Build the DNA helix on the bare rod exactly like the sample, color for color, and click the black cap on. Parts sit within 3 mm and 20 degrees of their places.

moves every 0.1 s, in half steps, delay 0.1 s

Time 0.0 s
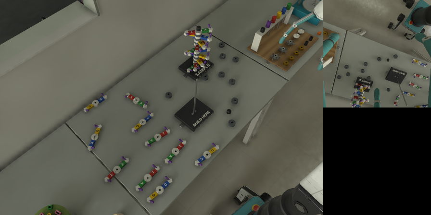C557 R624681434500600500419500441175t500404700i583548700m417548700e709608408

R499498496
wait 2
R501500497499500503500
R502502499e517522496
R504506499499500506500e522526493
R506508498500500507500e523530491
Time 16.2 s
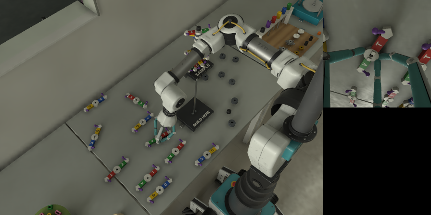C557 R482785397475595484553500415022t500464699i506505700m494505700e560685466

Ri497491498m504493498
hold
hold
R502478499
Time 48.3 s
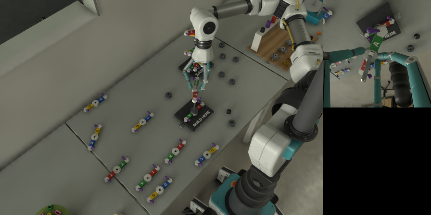C557 R528736432496596472597496475021t500464699i506503700m494504700e614670483

R502634499
R501624497
R501614497e498548501
R501596497
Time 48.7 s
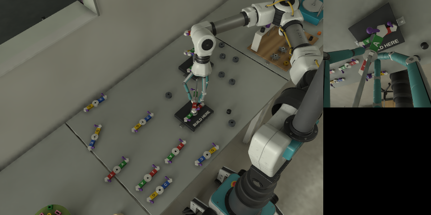C557 R528757432496595470597497475021t500464699i506503700m494504700e614680484

R501580497
R501560497
R501544497
R499530498
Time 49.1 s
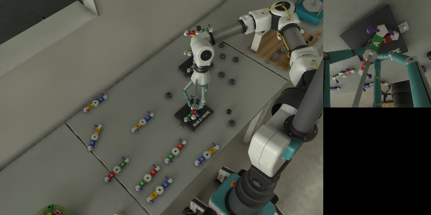C557 R528770432495595470597497475021t500464699i506503700m494504700e613686484

R501520497
hold
hold
hold
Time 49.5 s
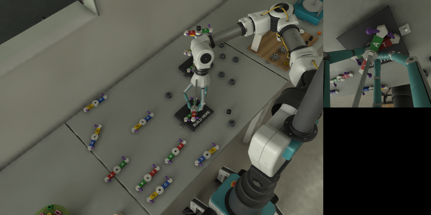C557 R528774432495595471597497475021t500464699i506503700m494504700e613688484

Rt500489500i499501500m500499500
Rt500483500i498502500m501498500
Rt500481500
Rt500496500m502497499
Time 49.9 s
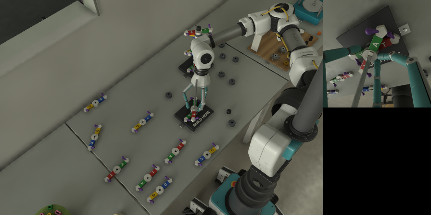C557 R529774432495595471597497475030t500450699i505504700m494504700e613688484

Rt500506500i500499500m503496498
Rt500509500
Rm504495497
hold
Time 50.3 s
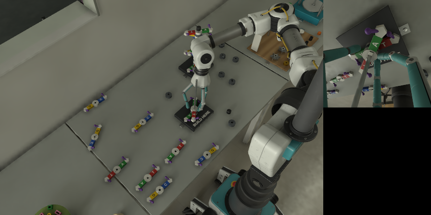C557 R529774432495595471597497475027t500454699i506504700m494503700e613688484

hold
R503496498
R509492496m503495499
R511478502
R511464509m503497500
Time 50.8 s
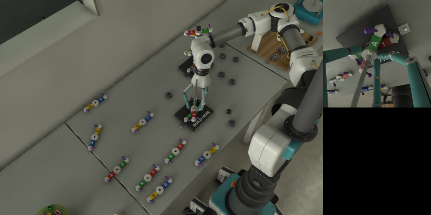C557 R529774432495595471597497475026t500455699i506503700m495502699e614688484

R523444530m501501501
R540432555t500499500m499504501
R565432581
R587438598m499503500e622478487
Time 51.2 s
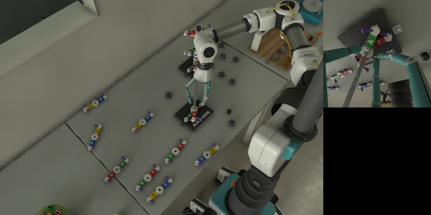C557 R532767436495596471597497475026t500455699i506504700m495501700e620685484

R599452609500500500500e629484479
R605462615e632490473
R606474619501500502500e617498468
R602480624501498502500e606500466
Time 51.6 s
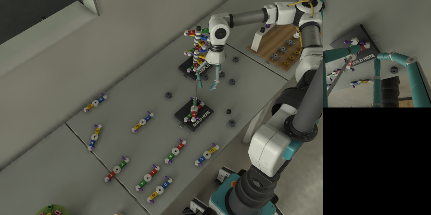C557 R547758453495595471597498475027t500454699i506504700m494503700e639682482

R595486629500486500500
R589490633500472500500
R577496641500456500500
R566502646500446500500
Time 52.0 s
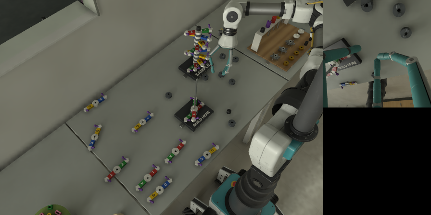C557 R563756474495595470598499480027t500454699i506504700m494503700e653682477

R551508649500436500500
R539514648502430499500e435498522
R526520647503428501500e413494528
R515530645503426501500
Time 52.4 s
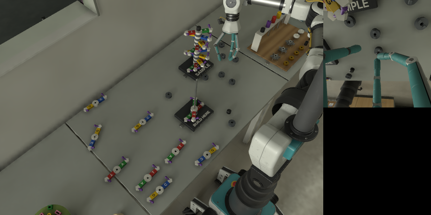C557 R573757498505595469599499512027t500454699i506504700m494503700e648683479

R506546636501430502500
R499562622503434501500
R496572593503448501500
R495570564503464501500
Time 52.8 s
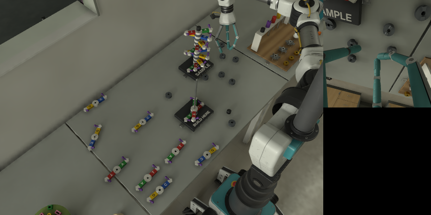C557 R575764522515595472587501549027t500454699i506504700m494503700e632683483

R498560536503478501500
R500544517
R499530506
R500518500
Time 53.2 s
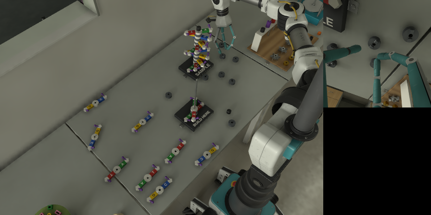C557 R575775530519595475578501562027t500454699i506504700m494503700e623688484

hold
hold
hold
hold
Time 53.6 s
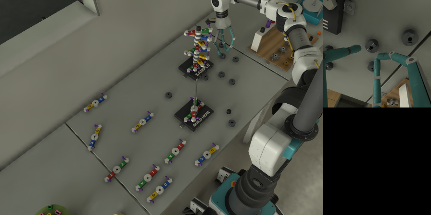C557 R575777531519595476578500563027t500454699i506504700m494503700e622689484

hold
hold
R499494496
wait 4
R502504496
R502510496
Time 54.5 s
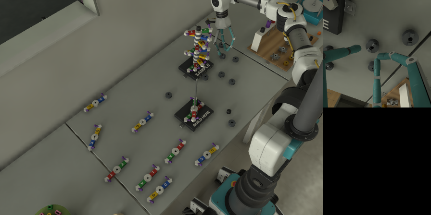C557 R575777531519595476578500563027t500454699i506504700m494503700e622689484

R502522496
R501528497502502499500
R499530496
R499528496
